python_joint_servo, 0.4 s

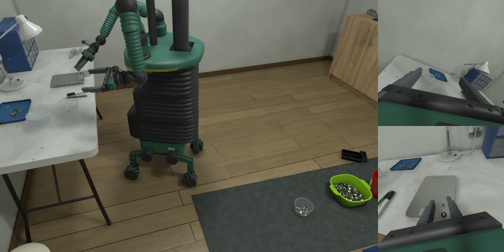R joints 34 75 43 100 136 13 -29, 625 -45 803, 55 57 -60, 72 -70 0, 35. L joints 101 41 -7 131 78 90 26, 224 511 1017, 99 8 -11, 11 -94 33, 110. Torso joints 634. Base. Camera -454 1617 1626, 13 -79 -59, -99 -16 0
right.servo_j([0.593, 1.315, 0.751, 1.745, 2.368, 0.219, -0.498])
right.gripper.move(0.035)
left.servo_j([1.768, 0.709, -0.128, 2.291, 1.353, 1.575, 0.456])
left.gripper.move(0.110)
torso.move(0.634)
base.move(0.000, 0.000, 0.000)

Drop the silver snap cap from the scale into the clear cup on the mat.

right.servo_j([0.553, 1.380, 0.744, 1.665, 2.350, 0.210, -0.493])
right.gripper.move(0.026)
